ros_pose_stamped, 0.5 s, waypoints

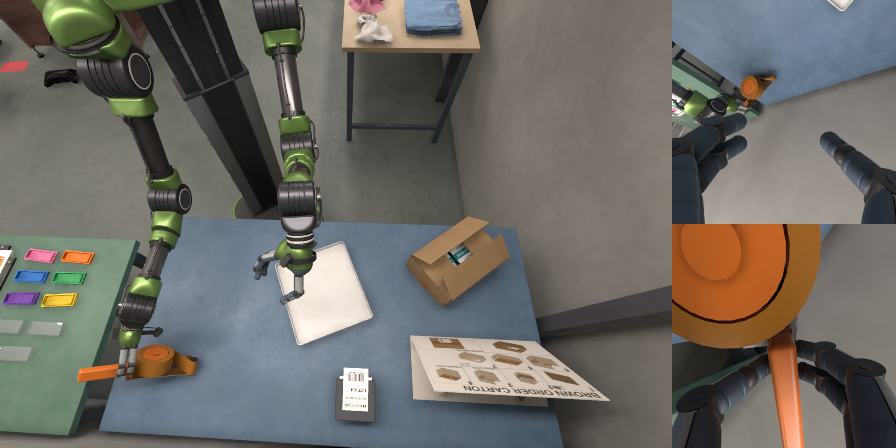R 584 -674 909, 60 -65 -48, 75 25 61, 16, tips 0 -17 144, 12 16 146, -12 16 146. L 693 -156 1189, 5 -68 -73, 97 20 -12, 67, tips 0 42 146, 12 -42 147, -12 -42 147. Base. Camera 929 -105 1910, -37 20 -91, 53 85 -3
right_pose: {position: {x: 0.5840, y: -0.6737, z: 0.9092}, orientation: {x: 0.614, y: 0.601, z: -0.016, w: 0.512}}
right_gripper: {position: 0.0161}
right_thumb: {thumb_x: 0.0000, thumb_y: -0.0170, thumb_z: 0.1437}
right_index: {index_x: 0.0115, index_y: 0.0161, index_z: 0.1459}
right_middle: {middle_x: -0.0115, middle_y: 0.0163, middle_z: 0.1461}
left_pose: {position: {x: 0.6928, y: -0.1558, z: 1.1891}, orientation: {x: 0.569, y: 0.735, z: -0.274, w: 0.246}}
left_gripper: {position: 0.0669}
left_thumb: {thumb_x: 0.0000, thumb_y: 0.0422, thumb_z: 0.1457}
left_index: {index_x: 0.0115, index_y: -0.0419, index_z: 0.1467}
left_middle: {middle_x: -0.0115, middle_y: -0.0416, middle_z: 0.1469}
base: {forward: 0.0000, left: 0.0000, turn_left: 0.000}

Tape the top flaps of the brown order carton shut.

right_pose: {position: {x: 0.5906, y: -0.6733, z: 0.9168}, orientation: {x: 0.431, y: 0.647, z: 0.081, w: 0.624}}
right_gripper: {position: 0.0014}
right_thumb: {thumb_x: 0.0000, thumb_y: 0.0026, thumb_z: 0.1349}
right_index: {index_x: 0.0115, index_y: -0.0009, index_z: 0.1388}
right_middle: {middle_x: -0.0115, middle_y: 0.0008, middle_z: 0.1397}
left_pose: {position: {x: 0.6924, y: -0.1551, z: 1.1892}, orientation: {x: 0.568, y: 0.735, z: -0.274, w: 0.249}}
left_gripper: {position: 0.0671}
left_thumb: {thumb_x: 0.0000, thumb_y: 0.0427, thumb_z: 0.1456}
left_index: {index_x: 0.0115, index_y: -0.0426, index_z: 0.1470}
left_middle: {middle_x: -0.0115, middle_y: -0.0416, middle_z: 0.1467}
base: {forward: -0.0006, left: -0.0004, turn_left: 0.001}
